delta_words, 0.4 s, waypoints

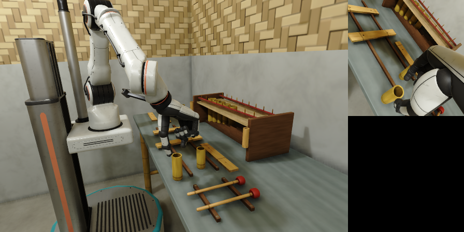R -4 305 638, 1 100 1, 66 -1 75, 33, tips 21 29 176, 21 104 178, 9 62 105, -14 57 94, -31 56 85. Base. Camera 434, -1 29 96, 100 4 0

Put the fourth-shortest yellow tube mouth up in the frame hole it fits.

R right 1 down 5 away 1t500500500i499500500m500500500r500500499l501500499 B500500500
